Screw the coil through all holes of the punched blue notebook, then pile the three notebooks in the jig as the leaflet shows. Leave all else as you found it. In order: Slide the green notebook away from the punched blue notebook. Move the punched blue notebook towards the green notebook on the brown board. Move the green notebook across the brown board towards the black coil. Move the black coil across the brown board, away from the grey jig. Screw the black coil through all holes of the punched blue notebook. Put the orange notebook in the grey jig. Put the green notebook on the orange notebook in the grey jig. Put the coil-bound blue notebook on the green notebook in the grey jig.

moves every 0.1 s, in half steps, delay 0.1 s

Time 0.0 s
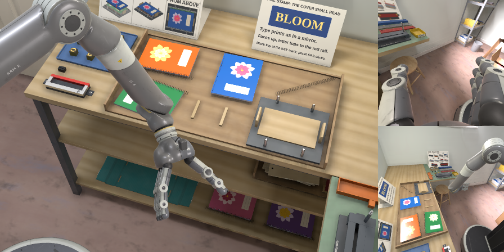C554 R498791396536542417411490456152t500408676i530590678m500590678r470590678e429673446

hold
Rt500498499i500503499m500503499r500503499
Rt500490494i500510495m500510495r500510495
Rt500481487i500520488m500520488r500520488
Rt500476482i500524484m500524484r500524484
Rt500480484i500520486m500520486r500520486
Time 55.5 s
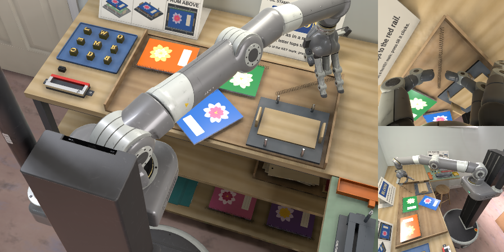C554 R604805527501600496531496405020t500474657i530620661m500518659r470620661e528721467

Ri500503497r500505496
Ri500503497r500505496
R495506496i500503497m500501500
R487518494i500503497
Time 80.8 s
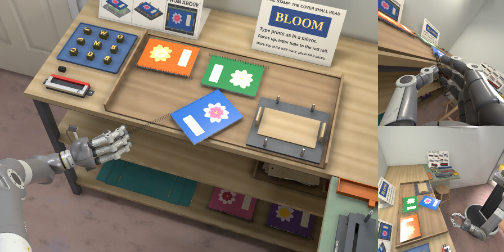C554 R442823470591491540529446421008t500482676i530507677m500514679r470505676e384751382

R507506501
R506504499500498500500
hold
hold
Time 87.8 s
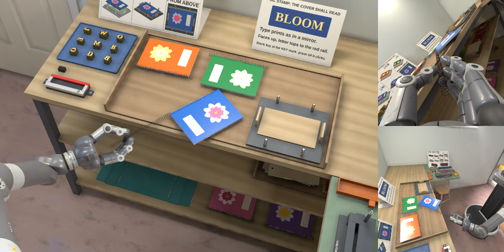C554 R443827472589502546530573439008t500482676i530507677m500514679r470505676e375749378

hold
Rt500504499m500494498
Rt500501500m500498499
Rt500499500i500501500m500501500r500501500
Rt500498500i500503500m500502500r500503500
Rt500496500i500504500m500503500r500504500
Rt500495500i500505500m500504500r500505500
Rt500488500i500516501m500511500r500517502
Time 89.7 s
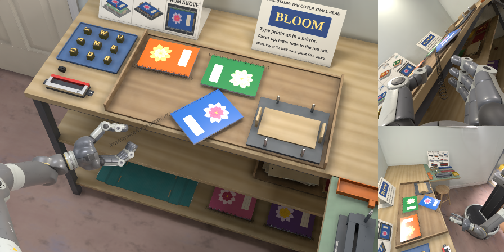C554 R444827472589502545530572438041t500467676i530531678m500531678r470531678e376750378

R498500499474498487500
R500500497450498473500
R500500497426498459500
R500502497415498453500
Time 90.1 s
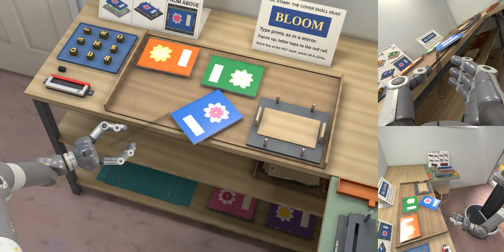C554 R443827472589501546539552424041t500467676i530531678m500531678r470531678e377749379

R500500500415498453500e512496507
R498500499415498453500
R498500499413498452500
R498502499415500450500
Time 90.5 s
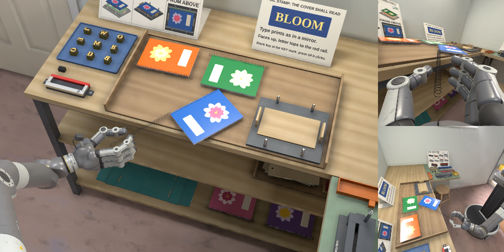C554 R443827471588499548546479414041t500467676i530531678m500531678r470531678e380748381

R498502499415500450500
R500502497415500450500
R498500499415500450500
R500500497415502450500
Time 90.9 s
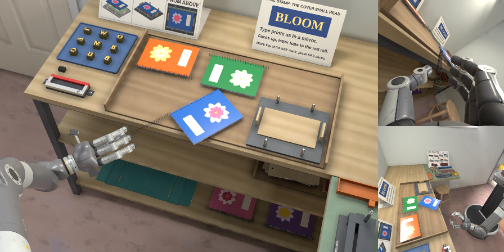C554 R442827471587497549525417450041t500467676i530531678m500531678r470531678e384747383

R498500499417502450500
R498502499416502448500
R500502497416502448500
R500500497416504448500
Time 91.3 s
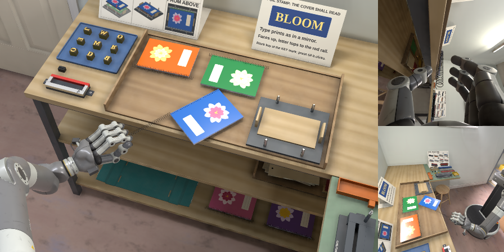C554 R442828471586495550487402512041t500467676i530531678m500531678r470531678e388747385

R498500499416504448500
R498500499416504448500
R498502499417504447500
R498502499417504447500
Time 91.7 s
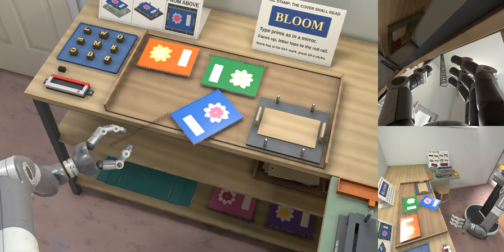C554 R442828470585493552455441567041t500467676i530531678m500531678r470531678e391747386

R498500499423504449500
R501500498454504468500
R501500498485502490500
hold
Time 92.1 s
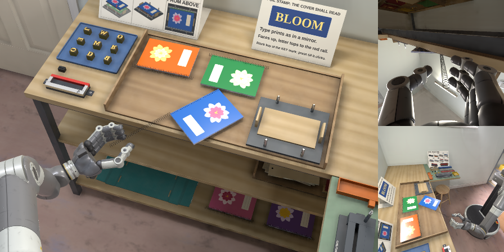C554 R441828470584491553447500585041t500467676i530531678m500531678r470531678e394748387

hold
R499500502
R499500504500502500500
R498500506500504500500
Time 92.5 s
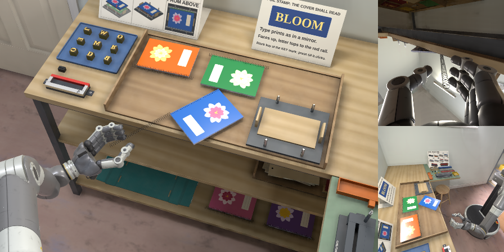C554 R441828470584492553447500585041t500467676i530531678m500531678r470531678e394747387

R498500506502504501500
R498500506502504501500
R499498504
hold
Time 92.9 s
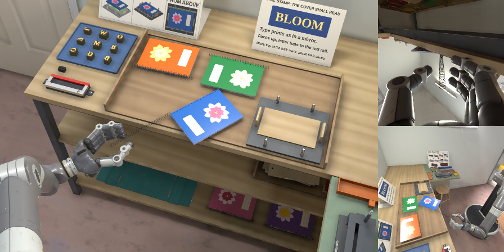C554 R441828471586492550450500586041t500467676i530531678m500531678r470531678e394750386

R500500500
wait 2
Rt500503500i500496500m500496500r500496500
Rt500504500i500495500r500495500
Rt500504500m500496500r500495500
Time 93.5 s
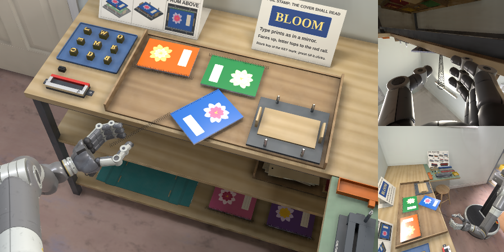C554 R441828472586492550450500586040t500467676i530531678m500531678r470531678e394750386

Rt500504500i500495500m500496500r500495500
Rt500504500i500495500m500496500r500495500
Rt500504500m500496500r500495500
Rt500504500i500495500m500496500r500495500
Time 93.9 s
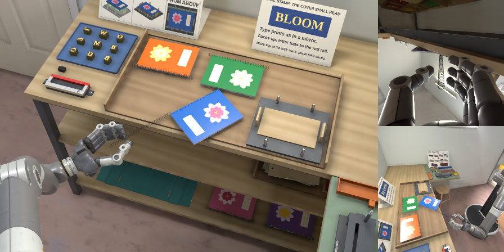C554 R441828472586492550450500586031t500472675i530525678m500526678r470525678e394750386

Rt500504500i500495500m500496500r500495500
Rt500504500m500496500r500495500
Rt500504500i500495500m500496500r500495500
Rt500504500i500495500m500496500r500495500
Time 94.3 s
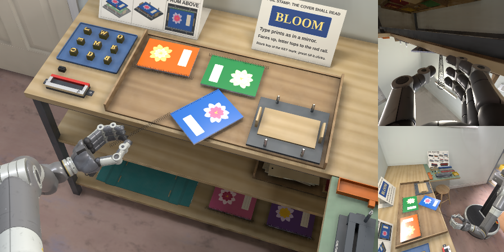C554 R441828472586492550450500586022t500476675i530519678m500521678r470519678e394750386

Rt500504500i500495500m500496500r500495500
Rt500504500i500495500m500496500r500495500
Rt500504500i500495500m500496500r500495500
Rt500504500i500495500m500496500r500495500
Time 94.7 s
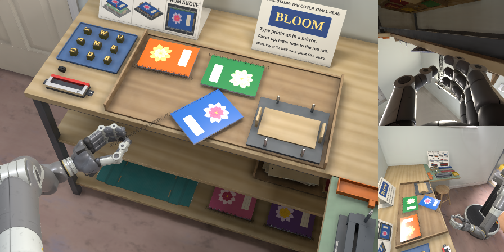C554 R441828472586492550450500586013t500480675i530514678m500517678r470513678e394750386

Rt500501501i500495500m500499500r500495500
Ri500500499r500499500
Rt500503499i500500499m500498499r500499499
R500498500503500502500
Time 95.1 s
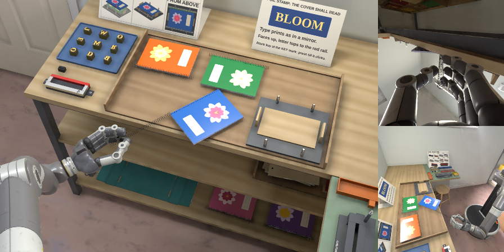C554 R441828472586492550450500586011t500482676i530509678m500516678r470508678e394750386

R500492500517498511500t500505498i500498500m500496499r500498499
R500488500533496519500
R501490498555494531500
R503494500569494542500t500503499
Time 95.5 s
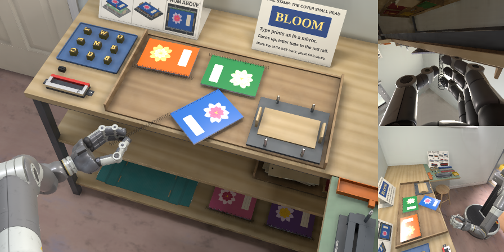C554 R441827472586492550449484585009t500483676i530508677m500516678r470507677e393748387

R504496498575494547500
R502496497578492547500
R501498498578492547500
R501498498577494548500
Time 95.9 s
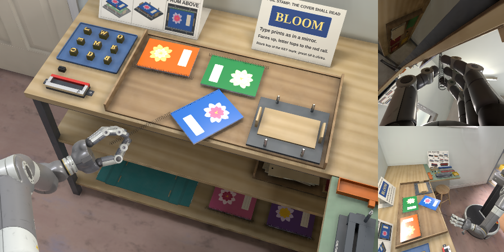C554 R441826471586493551460427556009t500483676i530508677m500516678r470507677e390746386

R501498498575494547500
R501498498576494545500
R502498497578494547500
R502498497577494548500
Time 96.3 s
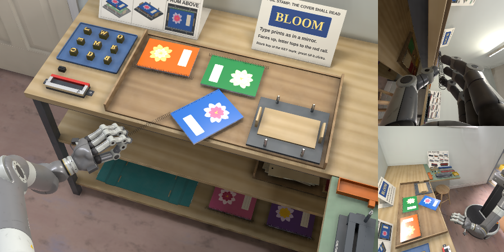C554 R442825471585494552492400502009t500483676i530508677m500516678r470507677e386745384

R501496498577494548500
R501496498577494548500
R502498497575494547500
R501498498577494548500
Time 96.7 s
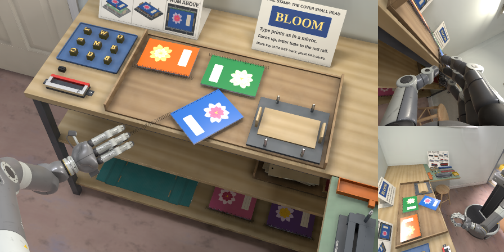C554 R442825471585495552528420447009t500483676i530508677m500516679r470507677e382744383

R502498497575494550500
R501500498572494547500
R501504498559496539500
R501510498542498528500
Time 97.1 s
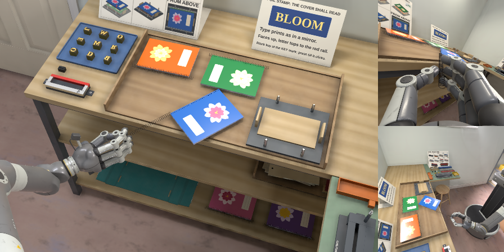C554 R442824470584496554552476418009t500483676i530508677m500516678r470507677e377744380

R501506498522500515500
R500502500508500503500
hold
hold
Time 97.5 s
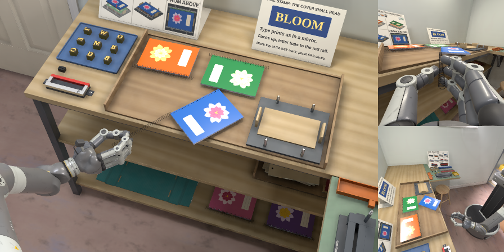C554 R443826470584496554554500416009t500483676i530508677m500516678r470507677e376746379

R500500500t500502499
Rt500501500m500499500
Rt500499500i500501500m500501500r500501500
Rt500498500i500503500m500502500r500503500
Rt500496500i500504500m500504500r500504500
Rt500495500i500505500m500505500r500505500
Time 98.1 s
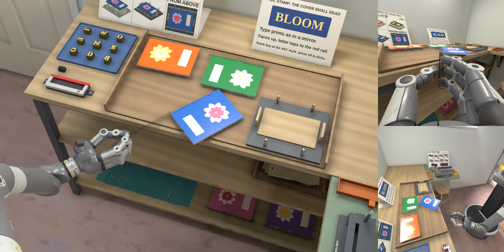C554 R442826470584496554554500416012t500482676i530509677m500517679r470508677e376746379

Rt500488500i500516501m500511500r500517501
Rt500486500i500520501m500513500r500520501
Rt500489500r500518501
Ri500510500m500505499
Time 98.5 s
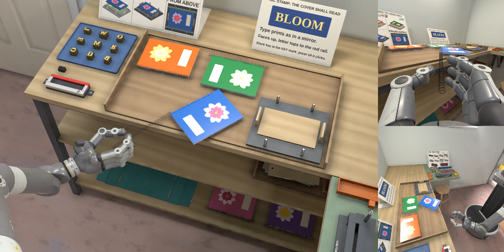C554 R442826470584496554554500416034t500471676i530525678m500528679r470524678e376746379

hold
Rr500502500
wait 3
R500500500496500499500
R500500500492500497500
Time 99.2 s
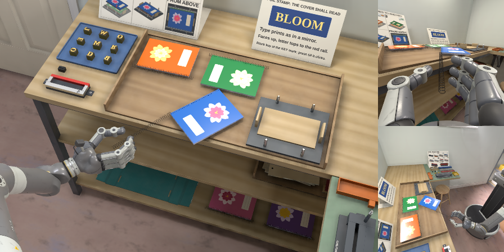C554 R442826470584496554554499416041t500467676i530531678m500531678r470531678e376746379

R500500500486500492500
R501500498477502484500
R501500498454502468500
R500502500431502455500
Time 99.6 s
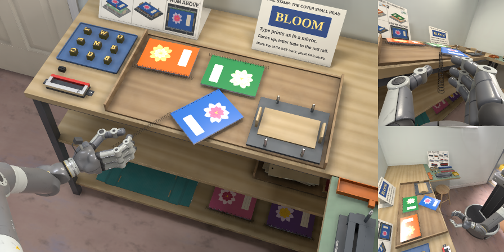C554 R442826470584496554552481417041t500467676i530531678m500531678r470531678e377746380

R500502500421504448500
R500502500418504445500
R500504500417504447500
R500502500419506448500
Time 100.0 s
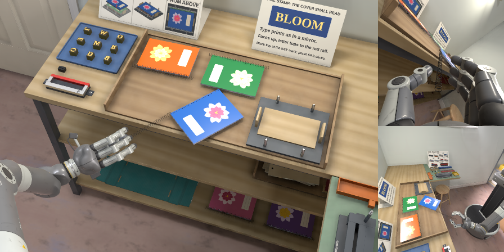C554 R442827470584495554529420447041t500467676i530531678m500531678r470531678e381745382

R500502500420506447500
R501502498420504447500
R500502500420504447500
R500502500420506447500
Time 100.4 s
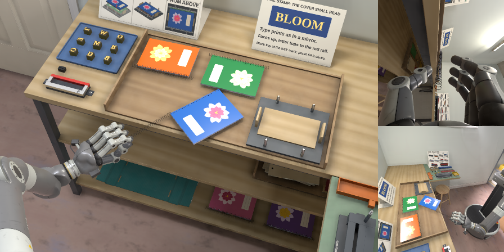C554 R442827470584494554489401505041t500467676i530531678m500531678r470532678e385745384

R500502500419506448500
R500502500419506448500
R501502498420508447500
R500502500420508447500
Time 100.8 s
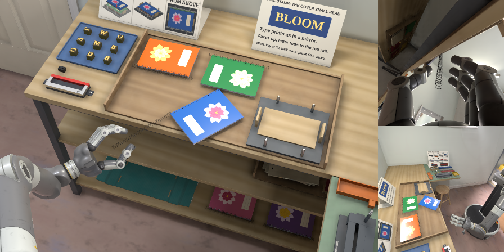C554 R442827470584493554455434561041t500467676i530531678m500531678r470532678e389745386

R500502500420506447500
R498502499425506450500
R501500498452504470500
R502500501485502490500
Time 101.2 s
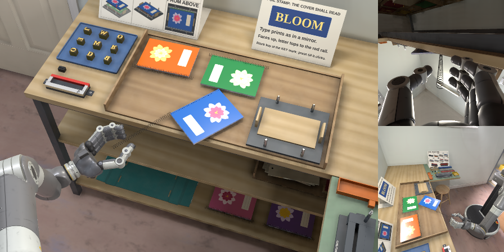C554 R442828470584492554445497584041t500467676i530531678m500531678r470532678e393746387

R500500500
hold
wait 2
Rt500505500i500495500m500496500r500495500
hold
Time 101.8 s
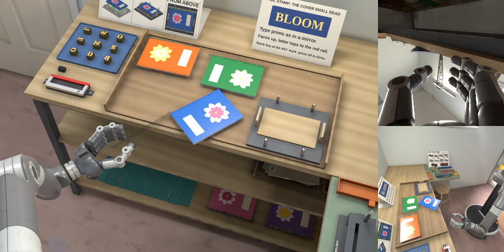C554 R442828470584492554446500584041t500467676i530531678m500531678r470531678e393746387

Rt500505500i500495500m500496500r500495500
Rt500505500i500495500m500496500r500495500
Rt500505500i500495500m500496500r500495500
Rt500505500i500495500m500496500r500495500
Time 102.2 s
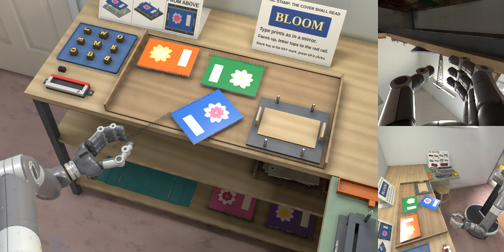C554 R442828470584492554446500584030t500472676i530525678m500526678r470525678e393746387

Rt500505500i500495500m500496500r500495500
Rt500505500i500495500m500496500r500495500
Rt500505500i500495500m500496500r500495500
Rt500505500i500495500m500496500r500495500
